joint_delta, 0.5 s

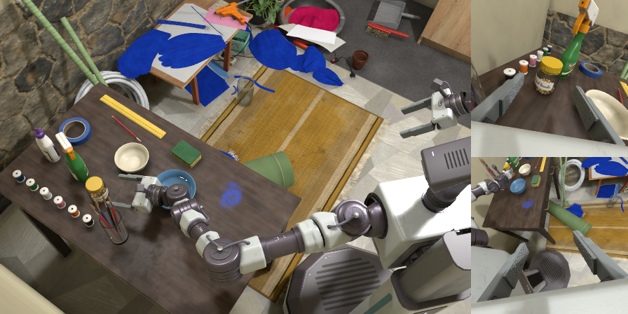R joints 125 41 -49 138 -71 34 -23, 310 -31 356, 25 64 -73, 89 -45 -8, 85. L joints 100 101 -123 88 1 -49 -74, 392 847 85, 43 87 -26, 90 -44 0, 92. Torso joints 525. Camera -328 649 1397, 50 -14 -85, -21 -98 4

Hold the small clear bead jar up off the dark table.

R543429410455499458696500 L433371396238561701643487
